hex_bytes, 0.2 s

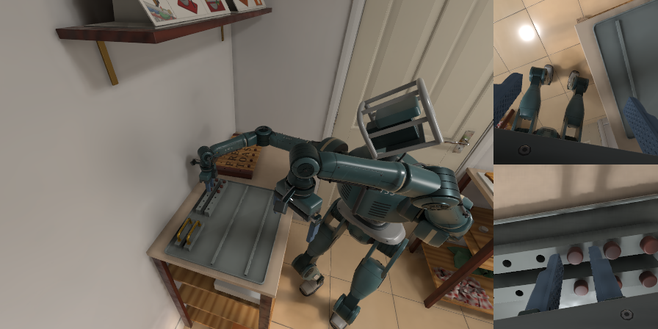R -198 793 852, 0 100 0, 24 0 97, 29. L 121 495 389, 0 100 0, -61 0 79, 110. Base. Camera 854, -1 60 80, 100 1 0

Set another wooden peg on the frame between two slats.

8057FF847800800800BC6800800800800800800000800800800
